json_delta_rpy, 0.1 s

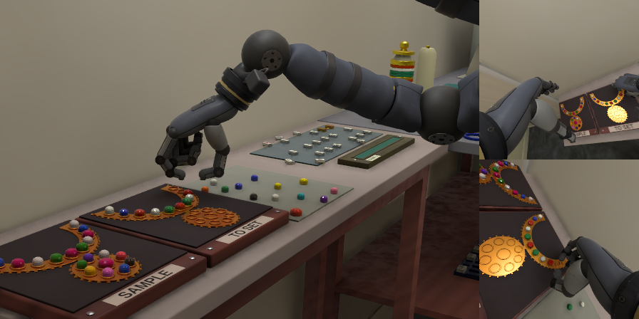R 659 -182 41, 0 0 -100, 93 36 0, 9, tips 18 30 106, 18 64 108, 7 43 70, -10 41 61, -22 40 55. L 611 11 365, 0 0 -100, -100 0 0, 96, tips 15 12 123, 21 -106 124, 4 -106 125, -13 -107 122, -28 -104 102. Camera 264 829 360, 29 -92 -25, -95 -31 4

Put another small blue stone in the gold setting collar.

{"right": {"position": {"x": -5.1, "y": -20.9, "z": 1.0}, "ring": {"ring_x": 0.0, "ring_y": -0.1, "ring_z": 1.3}, "little": {"little_x": 0.5, "little_y": -0.7, "little_z": 1.0}}}
